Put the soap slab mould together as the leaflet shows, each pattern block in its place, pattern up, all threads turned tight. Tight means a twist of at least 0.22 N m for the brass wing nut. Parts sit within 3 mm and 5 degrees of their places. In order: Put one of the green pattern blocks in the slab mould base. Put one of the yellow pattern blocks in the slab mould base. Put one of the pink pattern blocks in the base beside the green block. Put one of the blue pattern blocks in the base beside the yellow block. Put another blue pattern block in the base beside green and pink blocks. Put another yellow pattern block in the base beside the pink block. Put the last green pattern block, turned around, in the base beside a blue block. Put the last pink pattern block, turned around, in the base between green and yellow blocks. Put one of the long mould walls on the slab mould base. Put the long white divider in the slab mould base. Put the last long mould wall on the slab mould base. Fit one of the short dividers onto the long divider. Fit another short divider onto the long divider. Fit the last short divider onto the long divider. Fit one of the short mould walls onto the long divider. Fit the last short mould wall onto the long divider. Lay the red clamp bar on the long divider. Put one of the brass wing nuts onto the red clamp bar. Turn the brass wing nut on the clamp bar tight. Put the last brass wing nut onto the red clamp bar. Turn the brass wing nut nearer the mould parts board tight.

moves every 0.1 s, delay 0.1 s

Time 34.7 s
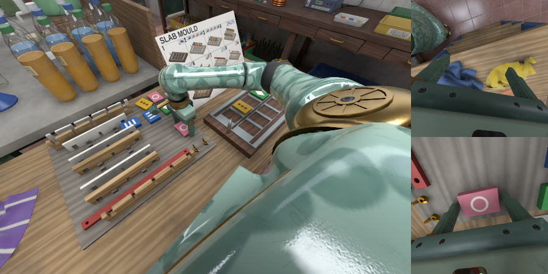C554 R479618348500600500431500573085e551564350 L382579146500600500403500477110e446523112 E452554

hold
hold
hold
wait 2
R503489501
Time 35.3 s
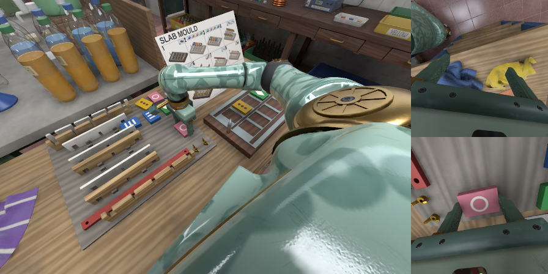C554 R479618348500600501431500573070e551564350 L382579146500600500403500477110e447523112 E452554

R507478503
R516469508499500501500
R528466514
R541470520499500501500
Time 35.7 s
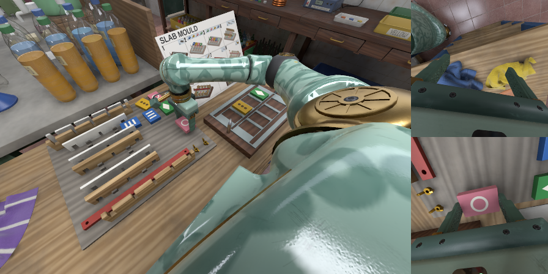C554 R484608351499600500431499573070e559556351 L382579146500600500403500477110e447523112 E452554

R550477524500500501500
R555487527500500502500
R556494528
R557498528500499501500
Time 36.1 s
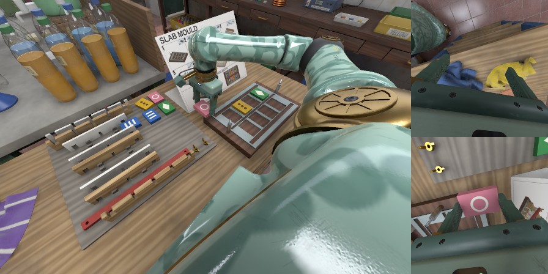C554 R505601361496600500431498573070e580545345 L382579146500600500403500477110e446523112 E452554

R557499528500499501500
R557500528500500502500
R557502527
R553504525500500501500
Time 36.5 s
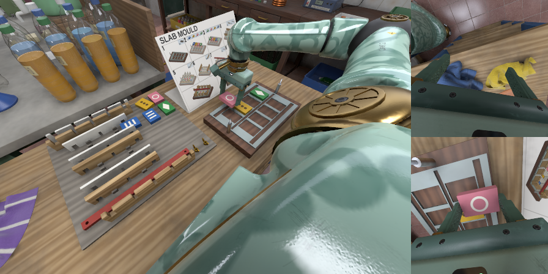C554 R530601373494600499431496573070e595532335 L382579146500600500403500477110e446523112 E452554

R547507522500499501500
R535510516500499501500
R523512511
R512511505
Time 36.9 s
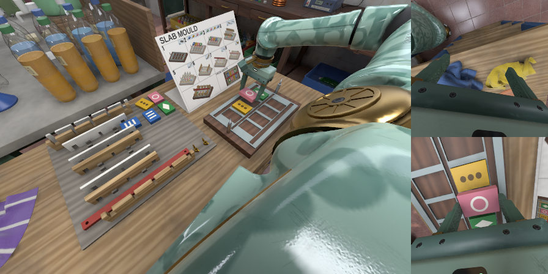C554 R547605382492600499431495572070e598528331 L382579146500600500403500477110e446523112 E452554

R504509501
R500506499
R499503500
hold
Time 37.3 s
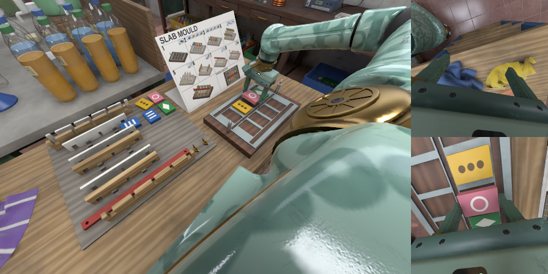C554 R549608383492600499431495572070e598529332 L382579146500600500403500477110e446523112 E452554

hold
hold
R500504500500500501500
R500508500
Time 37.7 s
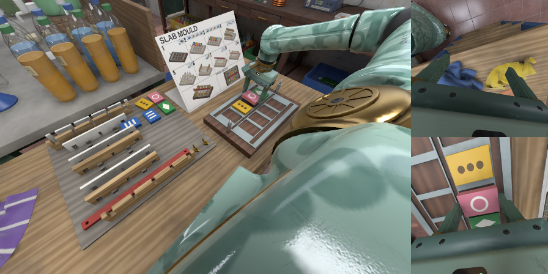C554 R549609383491600499431495572070e598529332 L382579146500600500403500477110e446523112 E452554

R500507500
R500505500
R501503500
R503501500501500499500
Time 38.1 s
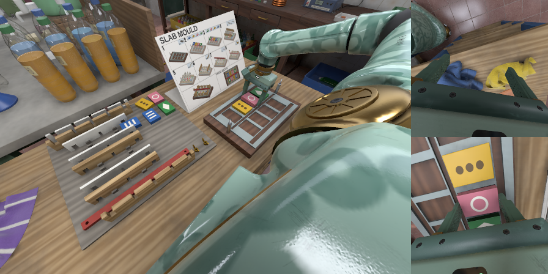C554 R549612383491600499431495572070e597530332 L382579146500600500403500477110e446523112 E452554

R502503500501500495500
R500505499501500492500
R499504500501500494500
hold
